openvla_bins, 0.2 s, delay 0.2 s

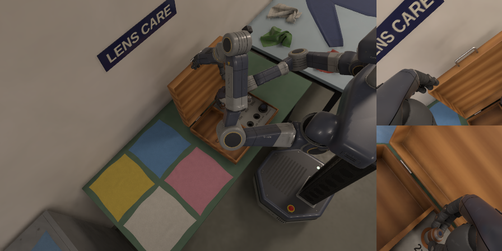R 194 -119 1372, 8 47 88, -93 -29 24, 17, tips 15 30 124, 23 62 125, 7 62 125, -10 43 56, -22 42 51. L 90 -214 949, 11 47 87, 75 54 -39, 96, tips 15 12 123, 21 -106 124, 4 -106 125, -13 -107 122, -28 -104 102. Base. Camera 1224, -11 -47 -87

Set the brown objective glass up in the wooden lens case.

129 129 130 128 128 128 5 128 128 128 128 128 128 128 128 128 128 128 128 128 128 128 128 128 128 128 128 128 255 128 128 128 128 128 128 128 128 128 128 128 128 128 128 128 128 128 128
